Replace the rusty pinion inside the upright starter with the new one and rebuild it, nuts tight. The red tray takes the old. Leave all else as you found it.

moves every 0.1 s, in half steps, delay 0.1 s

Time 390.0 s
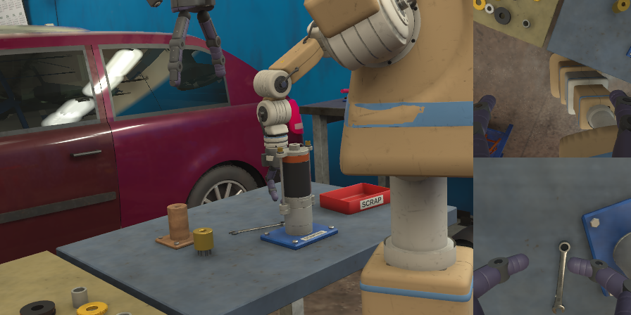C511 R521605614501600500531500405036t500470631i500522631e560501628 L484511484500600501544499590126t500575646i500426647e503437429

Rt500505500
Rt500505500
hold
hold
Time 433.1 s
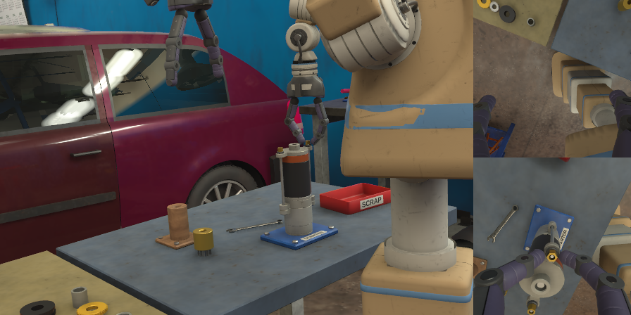C511 R539559592500600500564500423015t500484646i500516647e573467628 L484510482500600500543500590126t500575646i500426647e504437428

R503496499500610500500
R501496498500610500500
R501498498500610500500e496500499
R501498498500610500500
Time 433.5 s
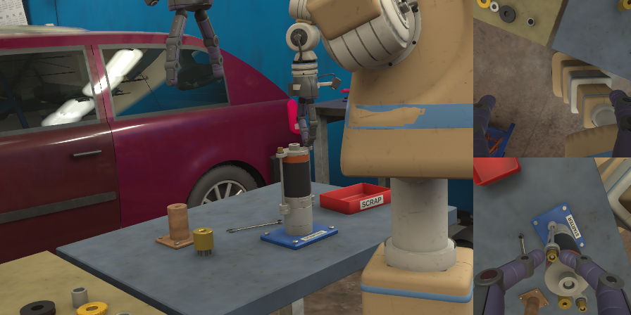C511 R539559592500600500499500400015t500484646i500516647e573467628 L484510482500600500543500590126t500575646i500426647e504437428

R501496498500610500500
R503496499498608499500
R503498499500608500500e500500500
R503500499500608500500
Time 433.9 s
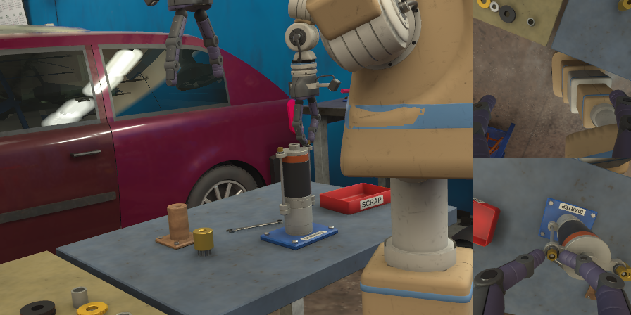C511 R539559592500600500426500433015t500484646i500516647e573467628 L484510482500600500543500590126t500575646i500426647e504437428

R503498499500606500500
R503498499500608500500e499502502
R503500499500584500500
R501498498500544500500
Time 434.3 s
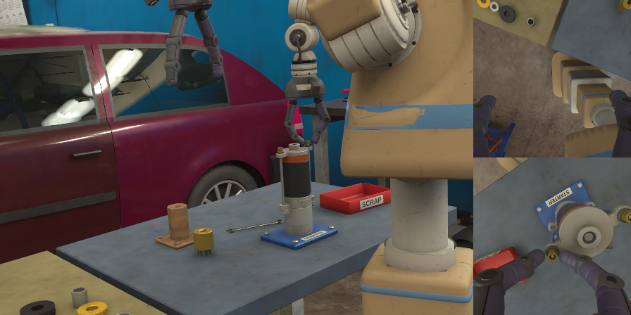C511 R539559592500600500400500499015t500484646i500516647e573468628 L484510482500600500543500590126t500575646i500426647e504437428

hold
hold
R503498499
Rt500504500i500495500
hold
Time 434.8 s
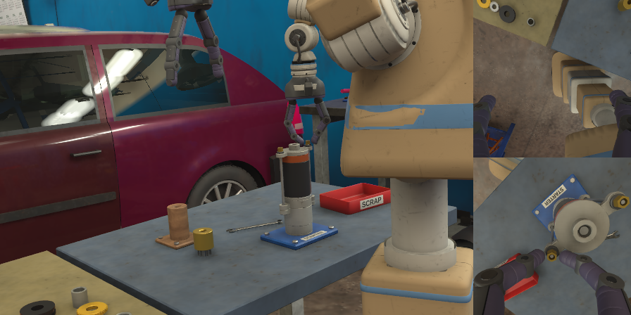C511 R539559592500600500400500504014t500484646i500515647e573468628 L484510482500600500543500590126t500575646i500426647e504437428

Rt500504500i500495500
Rt500504500i500494500
Rt500502499i500496498
Rt500505498i500491496
Rt500506497i500489495
Rt500507497i500489495
R503498499500476500500t500507497
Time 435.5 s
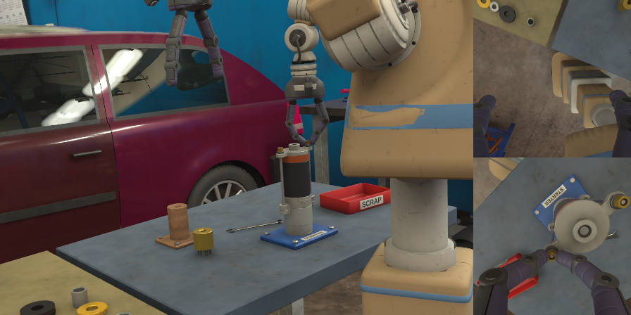C511 R539559592500600500400500504006t500488646i500511647e573468628 L484510482500600500543500590126t500575646i500426647e504437428

R503498499500434500500
R503496497500404500500
R503496497500394500500e499494497
R503498499500390500500
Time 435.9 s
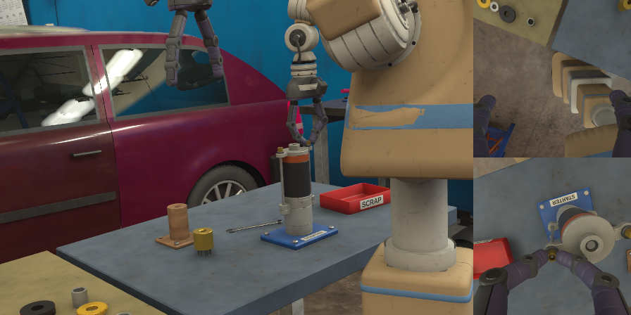C511 R539559592500600500416500445006t500488646i500511646e573468628 L484510482500600500543500590126t500575646i500426647e504437428

R503498499500392500500
R503496499500392500500e499496497
R503498499500392500500
R503498499500392500500
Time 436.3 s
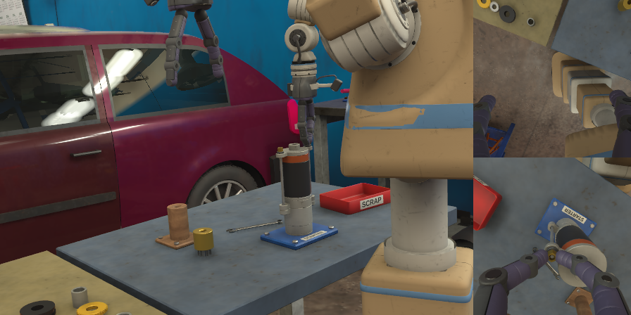C511 R539559592501600500482500402006t500488645i500511646e572467628 L484510482500600500543500590126t500575646i500426647e504437428

R504496499500392500500e501496498
R504496499499390502500
R503498499499394502500
R503498499502394501500e497496497
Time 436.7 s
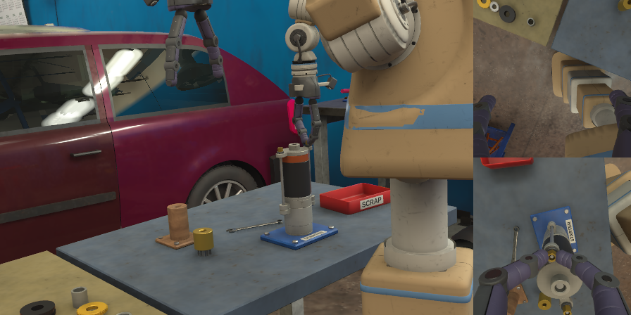C511 R539559592500600500566500425006t500488645i500511646e573467628 L484510482500600500543500590126t500575646i500426647e504437428

R503498499502392501500
R504498499500392500500
R504498499500390500500e500498500
R502498501500394500500
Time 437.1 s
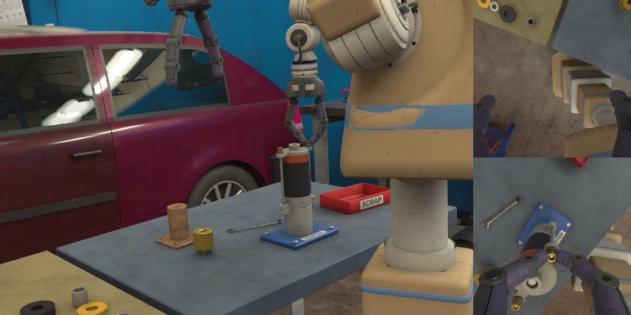C511 R539559592500600500600500496006t500488646i500510646e573466628 L484510482500600500543500590126t500575646i500426647e504437428

R502498501500392500500
R503498499500390500500
R503498499500390500500e499494496
R502498501500390500500
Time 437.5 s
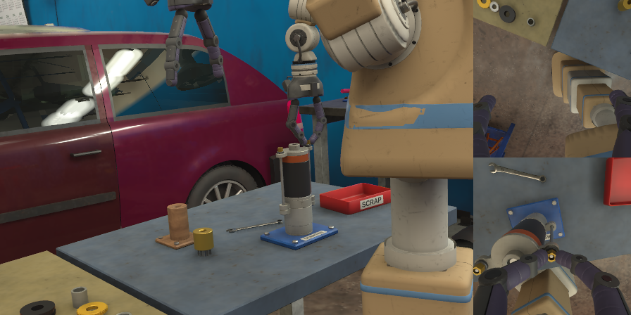C511 R539559592500600500579500561006t500488646i500510646e573466627 L484510482500600500543500590126t500575646i500426647e504437428

R502496501499392502500
R503498499499394502500
R503498499500390500500e497496497
R501498498500392500500
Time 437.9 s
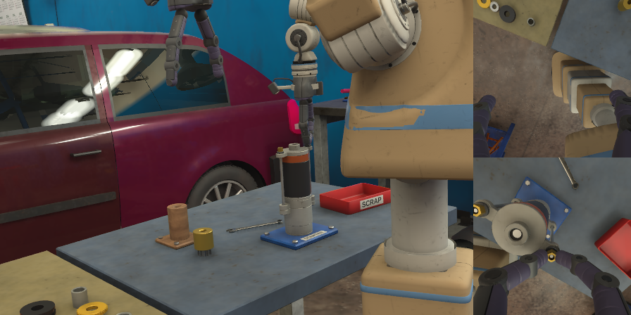C511 R539559592500600500500500600006t500488646i500510646e573465627 L484510482500600500543500590126t500575646i500426647e504437428

R501498498500390500500
R503498499499416502500
R503498499499458502500
R503498499500490500500
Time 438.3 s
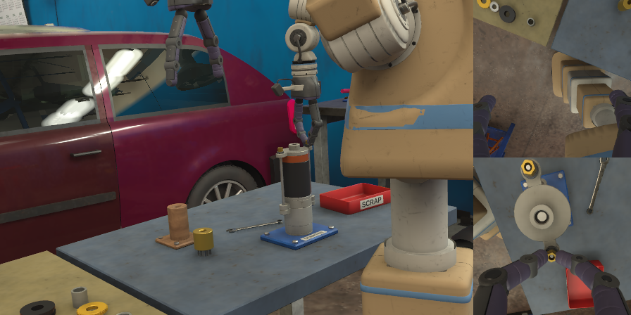C511 R539559592500600499454500589006t500488646i500511646e574466627 L484510482500600500543500590126t500575646i500426647e504437428

hold
hold
Rt500504499i500495499
Rt500499500i500499500
Rt500498500i500502500
Rt500497500i500503500
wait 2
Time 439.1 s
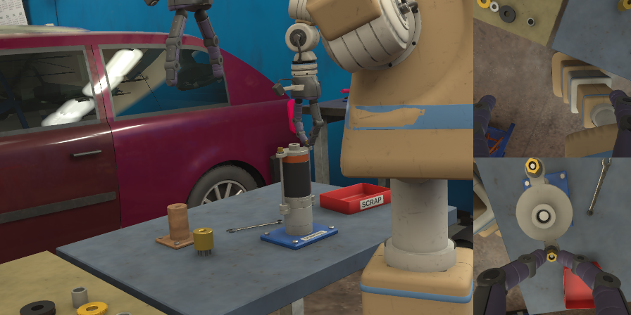C511 R539559593500600500454501589013t500485646i500514647e573466627 L484510482500600500543500590126t500575646i500426647e504437428

Ri500502500
hold
R501496498500524500500t500499500e497494497
R501496498500566500500i500501500
R503496499502596501500
